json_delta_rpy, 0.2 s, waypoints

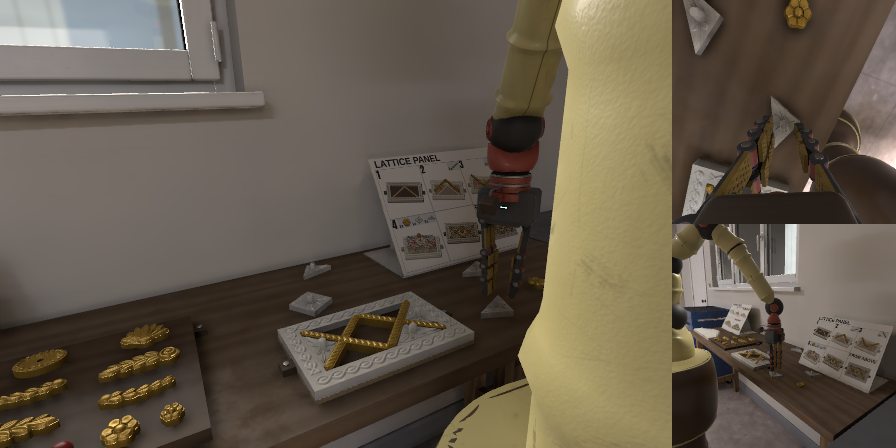R 422 -229 858, 0 0 -100, -89 -46 0, 28. Base. Camera -51 256 1160, 91 -32 -27, -35 -94 -5

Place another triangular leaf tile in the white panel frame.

{"arm": {"position": {"x": 0.0, "y": 0.3, "z": -22.1}, "rotation": {"roll": 0.0, "pitch": 0.0, "yaw": -0.1}}, "base": {"forward": 0.1, "left": 0.4, "turn_left": 0.0}}
